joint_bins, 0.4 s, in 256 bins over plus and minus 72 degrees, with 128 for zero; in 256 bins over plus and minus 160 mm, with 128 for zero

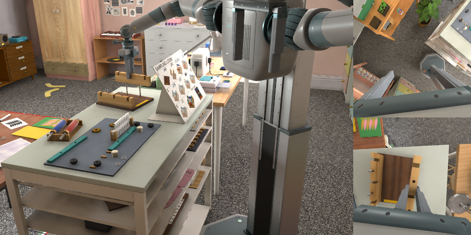R joints 73 102 -100 75 -80 65 28, 271 -845 135, 0 0 -100, -84 -55 0, 22. L joints 123 76 -85 123 -61 115 -126, 384 418 496, 0 0 -100, 0 -100 0, 128. Torso joints 856. Base. Camera 923 1087 698, -41 -83 -38, -89 45 -2

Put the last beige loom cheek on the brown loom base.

127 127 126 127 129 126 127 0 128 128 128 128 128 128 128 255 128 128 128 128
